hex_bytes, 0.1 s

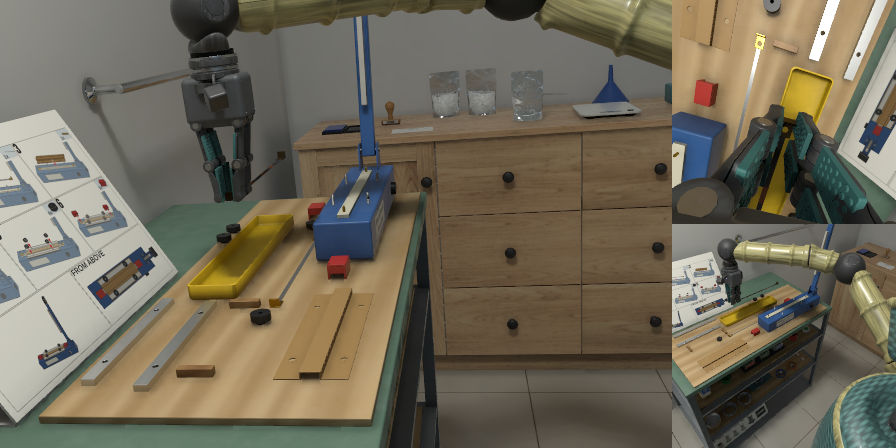R -161 202 939, 1 100 -1, -99 1 16, 13. Base. Camera 353, -3 28 96, 100 10 0

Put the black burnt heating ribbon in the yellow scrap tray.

85085A8AA80180480DECC800800800
